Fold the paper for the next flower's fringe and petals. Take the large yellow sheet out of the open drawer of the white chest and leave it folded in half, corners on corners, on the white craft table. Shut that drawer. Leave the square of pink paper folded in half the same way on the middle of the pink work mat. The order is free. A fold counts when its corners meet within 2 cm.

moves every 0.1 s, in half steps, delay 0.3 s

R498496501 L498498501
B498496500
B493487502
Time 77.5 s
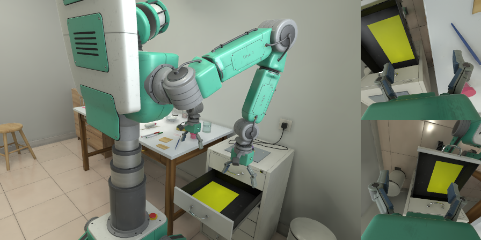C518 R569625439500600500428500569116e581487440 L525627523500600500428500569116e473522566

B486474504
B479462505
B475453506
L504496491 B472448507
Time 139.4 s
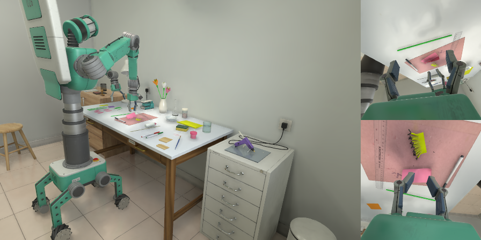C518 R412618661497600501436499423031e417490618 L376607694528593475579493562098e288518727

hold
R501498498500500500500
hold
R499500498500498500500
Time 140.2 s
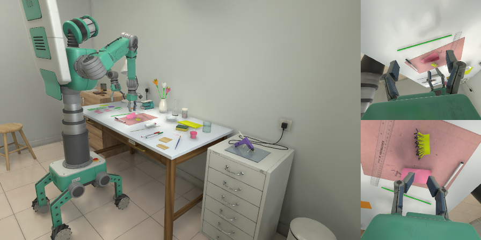C518 R411619662500600500443500418031e416491619 L376607694528593475579493562098e288518727

R495544505e522552511
R498540501502496499500e519550509
R499534498e510538508
R499526496e502528508
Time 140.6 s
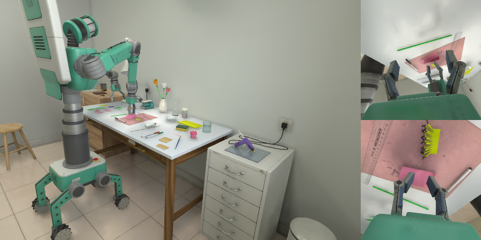C518 R410627664500600499454499411031e421499621 L376607694528593475579493562098e288518727

R499512498e499516504
Re501510502
R499502498501500502490
R499502498501500502490
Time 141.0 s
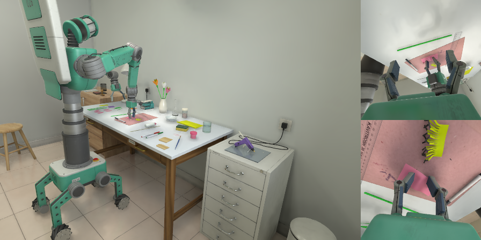C518 R410633664501600500455500411031e423506622 L376607694528593475579493562098e288518727

R499502498500500500490
R499502498500500500490
R499502496500500500494
hold
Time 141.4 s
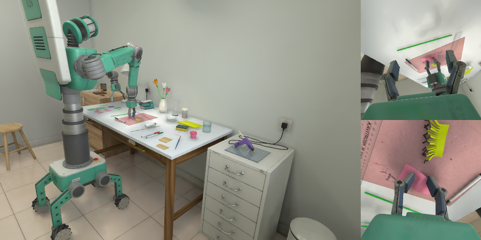C518 R410633665500600500455500411024e423507622 L376607694528593475579493562098e288518727

hold
hold
hold
hold
hold
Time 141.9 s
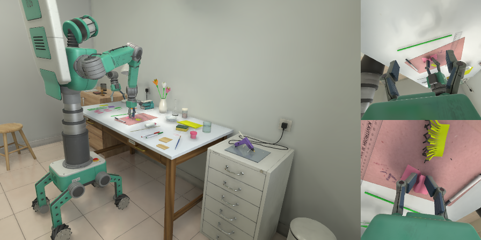C518 R410633665500600500455500411019e423507622 L376607694528593475579493562098e288518727

hold
R499502496500500500517
hold
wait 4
R499502498500500500517
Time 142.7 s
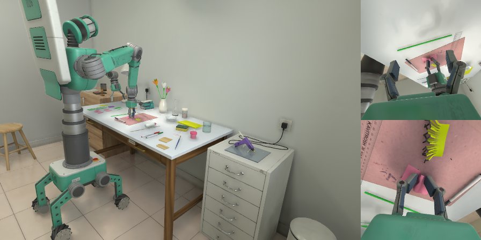C518 R410633665500600500455500411031e423506622 L376607694528593475579493562098e288518727

hold
hold
hold
R499500496500500500516
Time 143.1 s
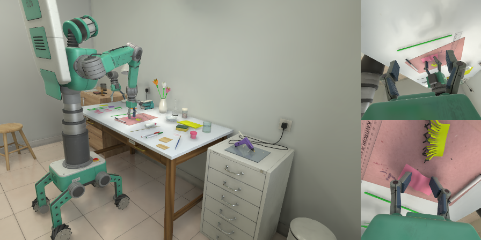C518 R410634665500600500455500411049e423507622 L376607694528593475579493562098e288518727

hold
hold
hold
R501500498
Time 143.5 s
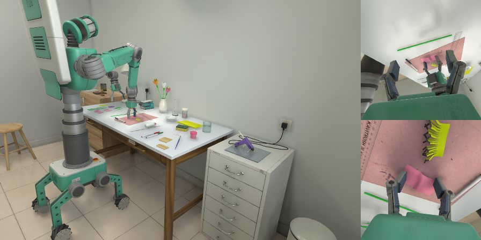C518 R410634665500600500455500411067e423507622 L376607694528593475579493562098e288518727

R501502498
hold
hold
R499488496
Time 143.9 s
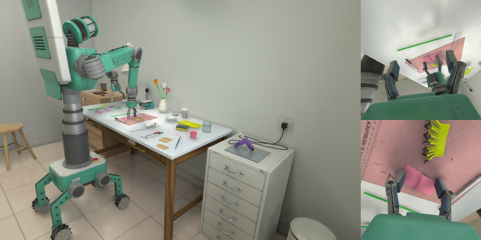C518 R410634665500600500455500411068e423507622 L376607694528593475579493562098e288518727

R501472496500500500503
R507444494500500500503
R516422489500500500518 L499496496
R533416483
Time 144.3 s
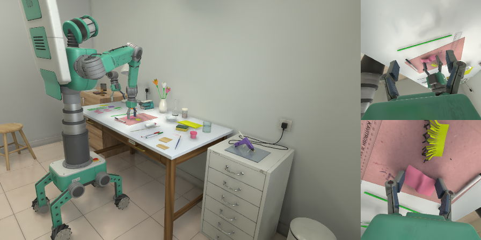C518 R410633664500600500455500411068e423506622 L376607694528593475579493562098e288518727

R549420474500500500528
R554428469
R552434469500500500529
R539450477
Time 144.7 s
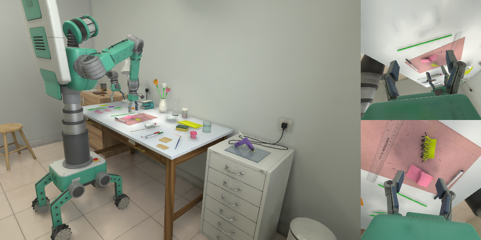C518 R415617662500600500455500411071e426495616 L375607694528593475579493562098e288518727

R525468485
R511486493
hold
hold
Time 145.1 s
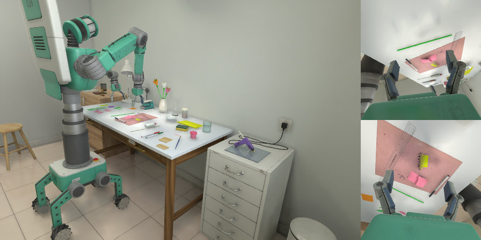C518 R424605657500600500455500411104e434484606 L376607694528593475579493562098e288518727

hold
hold
hold
hold
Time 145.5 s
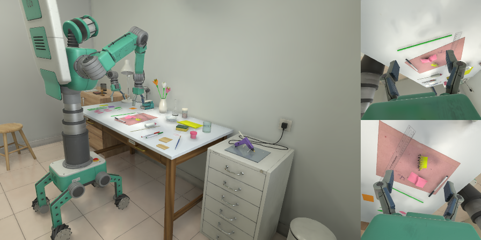C518 R425605657500600500455500411104e435483604 L376607694528593475579493562098e287518727

hold
hold
hold
hold
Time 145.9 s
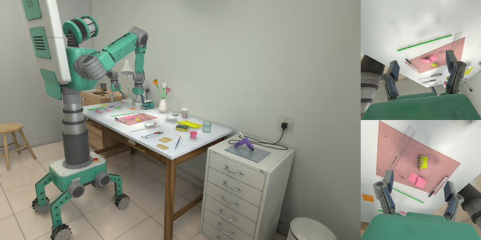C518 R425605657500600500455500411104e435483605 L376607694528593475579493562098e287518727

hold
hold
hold
hold
